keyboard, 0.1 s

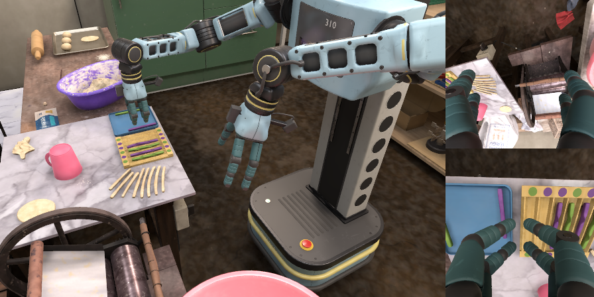R -275 593 941, 0 100 -1, 42 -1 -91, 9, tips 19 -13 131, 19 13 131, -19 13 131, -19 -13 131. L 19 458 556, -34 94 -3, 10 0 -100, 112, tips 19 66 131, 19 -66 131, -19 -66 131, -19 66 131. Base. Camera 1259, 0 61 79, 100 1 0

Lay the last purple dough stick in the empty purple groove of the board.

R> f5 w5 q1
